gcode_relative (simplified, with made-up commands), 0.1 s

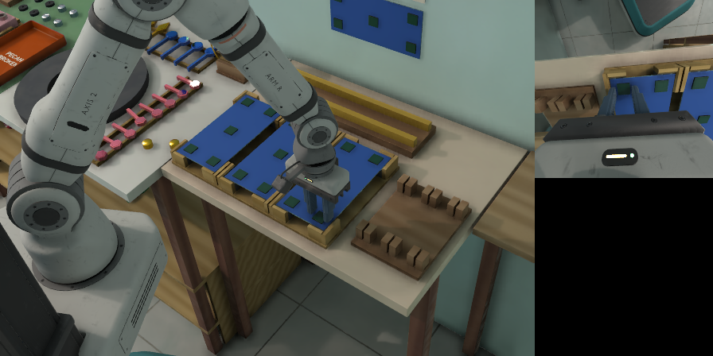R 260 -398 47, 1 0 -100, 45 89 0, 28. Base. Camera -527 -578 962, 67 23 -71, 22 -97 -11

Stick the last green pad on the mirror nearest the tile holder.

G91 G1 X0.0 Y0.1 Z-1.0 A0.0 B0.0 C0.0 S8.7
